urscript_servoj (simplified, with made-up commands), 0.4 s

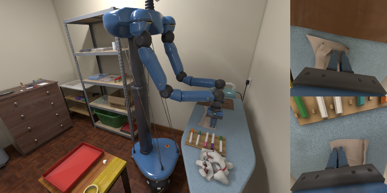R joints -12 17 77 0 -94 -78, 526 -117 893, -1 0 -100, -100 0 1, 8. L joints -13 17 76 0 -94 -77, 528 112 893, -1 0 -100, 100 0 -1, 13. Torso joints 805. Base. Camera 526 -964 1476, -48 78 -41, 86 50 -8
right: servoj([-0.2168, 0.2914, 1.3436, 0.0038, -1.6441, -1.3535])
right: rq_move(234)
left: servoj([-0.2264, 0.3009, 1.3303, -0.0001, -1.6417, -1.3446])
left: rq_move(219)
set_torso([0.805])
set_base([0.000, 0.000, 0.0000])

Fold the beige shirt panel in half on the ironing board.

right: servoj([-0.2199, 0.2959, 1.3302, -0.0016, -1.6436, -1.3507])
right: rq_move(202)
left: servoj([-0.2254, 0.2984, 1.3301, -0.0001, -1.6388, -1.3456])
left: rq_move(203)
set_base([0.000, 0.000, -0.0001])
